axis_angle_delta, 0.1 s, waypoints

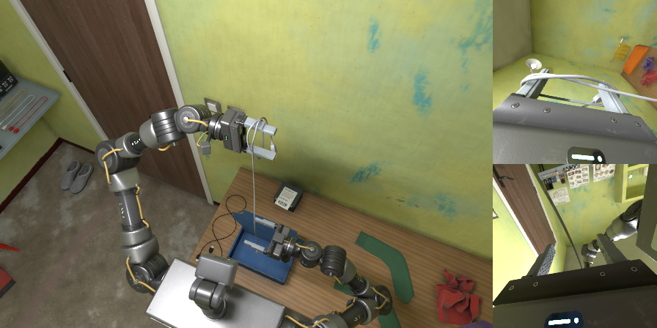R 343 19 600, 0 100 0, -100 0 0, 80. L 401 -18 1079, 0 -100 0, 0 0 -100, 94. Base. Camera -61 -196 1793, 46 25 -85, 41 -91 -5

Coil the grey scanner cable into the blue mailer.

right position: 0.0 1.5 -0.1; rotation: 0.07 0.92 -0.38 1.1; gripper: 4.0
left position: -0.1 -0.2 0.0; rotation: -0.15 -0.99 0.08 0.4; gripper: 9.5
base: 0.0 0.0 0.0
